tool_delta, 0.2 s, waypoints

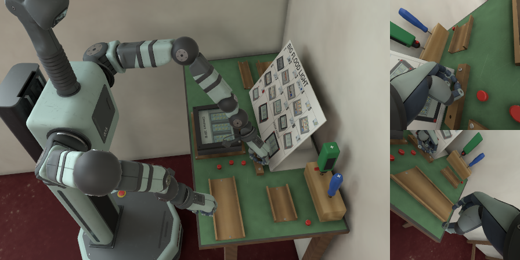R -47 978 479, 0 100 1, 100 0 2, 23, tips 12 14 104, 13 64 105, 5 37 62, -9 34 55. L 151 1073 716, 0 100 -1, -81 0 58, 0, tips 15 -32 90, 15 -49 91, 5 -37 55, -8 -36 49. Base. Camera 1869, -6 77 64, 100 8 0

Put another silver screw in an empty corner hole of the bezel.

R500500500500500500501t501500500i500500500m500500500r500500500 L500500495t500498499i500502499m500500501r500501500 B500500500
